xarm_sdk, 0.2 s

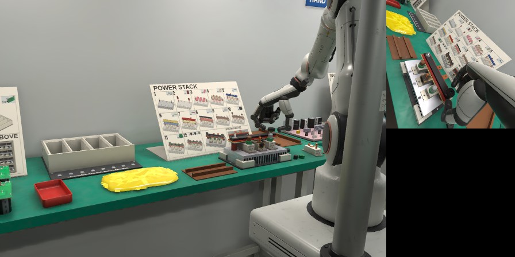R 577 -231 94, 0 1 -100, 83 56 1, 25, tips 23 33 155, 24 98 155, 9 62 105, -14 57 94, -31 55 85. Base. Camera -399 670 398, 85 -48 -22, -49 -87 2
arm.set_servo_cartesian([576.9, -231.3, 94.2, 179.7, -0.6, 124.2])
arm.set_gripper_position(158)
arm.move_thumb(23.5, 33.1, 154.9)
arm.move_index(23.8, 97.8, 155.2)
arm.move_middle(8.5, 61.7, 105.1)
arm.move_ring(-14.4, 56.7, 93.8)
arm.move_little(-30.5, 55.4, 84.7)
base.move(0.0, 0.0, 0.0)

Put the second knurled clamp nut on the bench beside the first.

arm.set_servo_cartesian([576.2, -230.4, 95.0, 179.3, -0.4, 124.2])
arm.set_gripper_position(165)
arm.move_thumb(22.6, 33.4, 154.8)
arm.move_index(23.8, 99.9, 156.3)
arm.move_middle(9.1, 61.4, 104.7)
arm.move_ring(-14.5, 57.6, 93.0)
arm.move_little(-30.5, 55.5, 84.3)
base.move(0.0, 0.1, 0.0)
